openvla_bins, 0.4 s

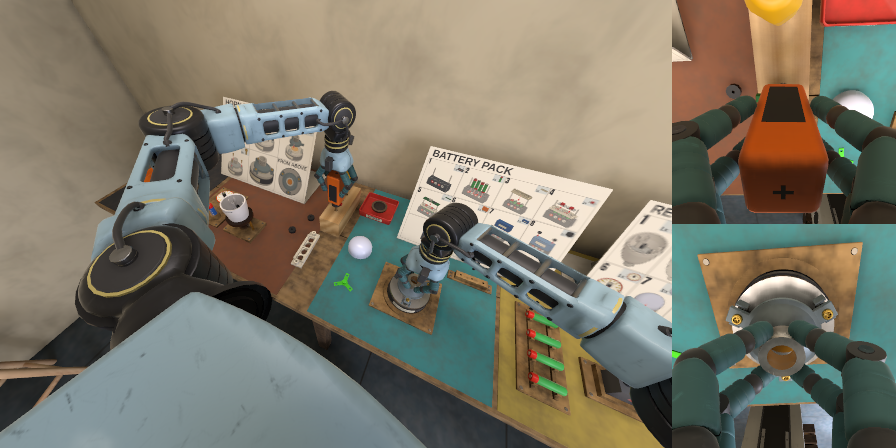R 199 144 564, 0 63 77, 87 38 -31, 10, tips 18 -15 129, 19 11 130, -19 11 130, -19 -13 130. L 1 -111 668, 0 62 78, 88 38 -30, 39, tips 19 27 131, 19 -28 131, -19 -28 131, -19 27 131. Base. Head 41 50. Camera 618, 0 -64 -77

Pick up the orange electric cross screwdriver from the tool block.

128 132 132 128 128 128 0 128 128 128 128 128 128 128 128 128 128 128 128 128 125 126 128 128 128 49 128 120 125 128 141 123 128 141 123 128 115 123 128 128 128 128 128
